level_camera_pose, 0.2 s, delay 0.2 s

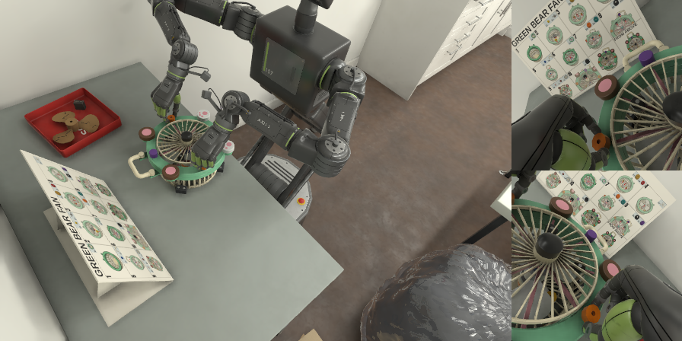R -194 830 835, 1 100 2, -57 2 -82, 10, tips 15 28 125, 16 63 126, 6 44 74, -10 40 65, -21 40 59. L -62 827 647, 0 100 0, 67 0 74, 8, tips 15 -32 124, 16 -67 125, 6 -43 70, -10 -40 62, -21 -40 56. Base. Camera 962, 9 79 60, 99 -12 0
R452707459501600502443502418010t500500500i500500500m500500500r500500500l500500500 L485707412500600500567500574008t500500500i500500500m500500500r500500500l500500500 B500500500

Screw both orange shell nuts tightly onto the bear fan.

R452707458500600502402501480000t500508498i501491497m500500496r500500496l501500496 L485707411500600501600500507000t500494499i500506499m500500496r500500496l500500497 B500500499
